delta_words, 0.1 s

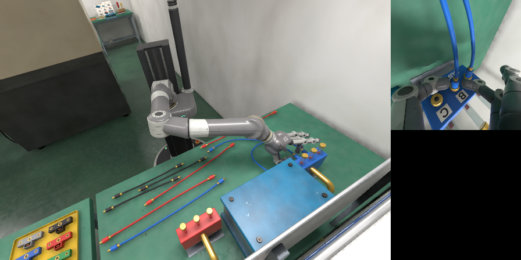R 380 718 508, 74 66 -10, 65 -67 36, 22, tips 0 -24 157, 30 105 171, 0 22 160, -30 108 170. Base. Camera 811, -9 70 71, 99 12 0

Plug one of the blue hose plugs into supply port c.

R left 29 up 17 away 1 cw 1 tipleft 1 open 3t500499500i500517488m500501500r500510494 B500500500
